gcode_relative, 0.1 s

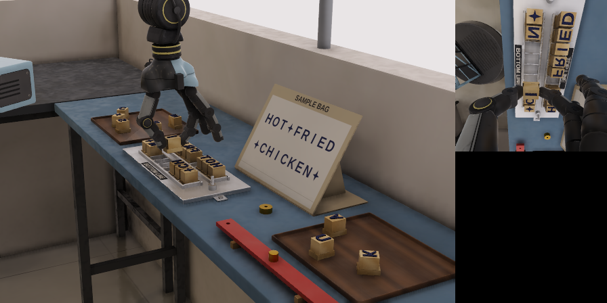R 433 -245 91, 3 -2 -100, 85 -53 4, 24, tips 0 -25 175, 30 95 176, 0 22 177, -30 95 176. Camera -700 -1039 535, 82 47 -33, 50 -87 0

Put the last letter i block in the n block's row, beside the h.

G91 G1 X0.3 Y-0.3 Z-2.0 A0.0 B0.0 C0.0 S9.7
